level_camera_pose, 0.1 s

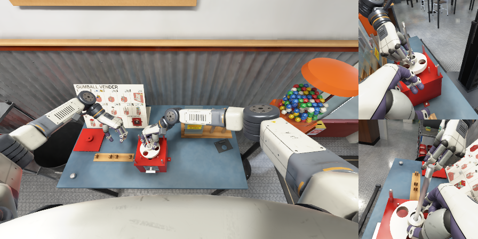R -148 670 292, -14 89 -44, -96 -1 28, 15, tips 16 26 125, 15 67 125, 7 45 63, -10 43 56, -22 42 51. L -308 642 315, 1 89 -46, -100 3 4, 35, tips 15 -22 124, 24 -72 126, 7 -72 125, -10 -40 66, -22 -39 59. Base. Head 0 56. Camera 865, 0 83 56, 100 0 0
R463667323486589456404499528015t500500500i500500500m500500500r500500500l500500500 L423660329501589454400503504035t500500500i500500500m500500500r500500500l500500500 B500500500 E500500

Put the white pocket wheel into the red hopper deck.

R463669323486589456404499528001t501512497i502487497 Ll500500499
